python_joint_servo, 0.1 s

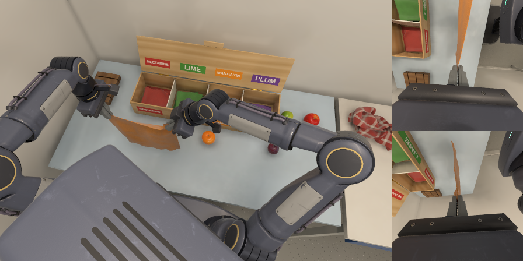R joints 8 34 58 107 -23 42 -33, 365 97 300, 0 62 -79, -100 0 0, 2. L joints 14 1 5 103 -14 74 85, 366 313 303, 0 -11 -99, -100 0 0, 2. Torso joints 566. Base. Camera 37 -58 1003, 42 8 -90, 19 -98 0
right.servo_j([0.139, 0.600, 1.006, 1.869, -0.400, 0.734, -0.580])
right.gripper.move(0.002)
left.servo_j([0.244, 0.018, 0.088, 1.804, -0.252, 1.288, 1.480])
left.gripper.move(0.002)
torso.move(0.566)
base.move(0.000, 0.000, 0.000)

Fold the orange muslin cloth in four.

right.servo_j([0.129, 0.617, 0.994, 1.845, -0.408, 0.743, -0.585])
right.gripper.move(0.000)
left.servo_j([0.244, 0.038, 0.087, 1.784, -0.255, 1.288, 1.478])
left.gripper.move(0.000)
